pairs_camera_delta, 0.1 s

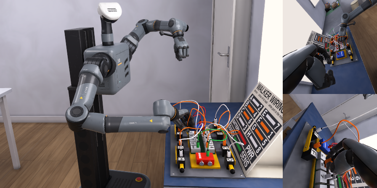R 215 165 1246, 54 79 30, 38 -54 75, 0, tips 15 42 121, 25 61 125, 6 54 123, -13 52 121. L 220 -192 1517, 4 95 30, -28 -28 92, 7, tips 17 -30 108, 25 -63 109, 6 -44 75, -13 -40 67. Base. Camera 623, -5 -95 -30

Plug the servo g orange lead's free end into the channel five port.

R: position x=+4 y=-2 z=+6 thumb thumb_x=+5 thumb_y=+21 thumb_z=-10 index index_x=-2 index_y=-19 index_z=-7 middle middle_x=+0 middle_y=-6 middle_z=-2 ring ring_x=+0 ring_y=+0 ring_z=+0 | L: position x=+0 y=+0 z=+0 thumb thumb_x=+0 thumb_y=+0 thumb_z=+0 index index_x=+0 index_y=+0 index_z=+0 middle middle_x=+0 middle_y=+0 middle_z=-1 ring ring_x=+0 ring_y=-1 ring_z=+0 | base forward=+0 left=+0 turn_left=+0.0
